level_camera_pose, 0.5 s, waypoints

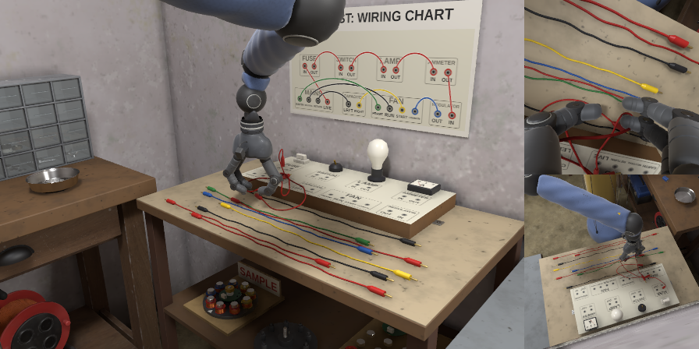R -42 447 1174, -3 100 8, -88 -6 46, 28, tips 0 -26 159, 15 25 160, -15 24 160. Base. Camera 496, -1 32 95, 100 4 0
R490612543497600508412494546028t500500500i500500500m500500500 B500500500

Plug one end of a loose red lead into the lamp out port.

R488610545500600509401501487028m500499500
